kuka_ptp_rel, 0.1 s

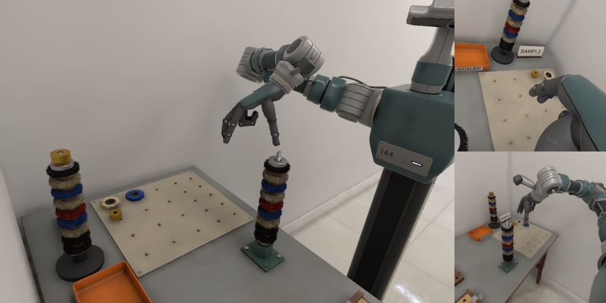R joints 114 64 -88 130 -106 100 -74, 462 -201 274, 14 17 -98, 77 -64 -1, 96, tips 15 -12 123, 24 106 124, 6 106 126, -10 40 66, -21 40 59. Torso joints 589. Base. Camera 922 235 535, -60 -68 -43, -77 64 8

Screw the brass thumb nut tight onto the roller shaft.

PTP_REL {A1 -0.72, A2 0.76, A3 -0.37, A4 -0.63, A5 -1.05, A6 -0.98, A7 -1.19}
GRIP(81.6)
SET_thumb({thumb_x 0.0, thumb_y 5.6, thumb_z -0.1})
SET_index({index_x 0.0, index_y -5.9, index_z -0.1})
SET_middle({middle_x 0.0, middle_y -5.9, middle_z 0.0})
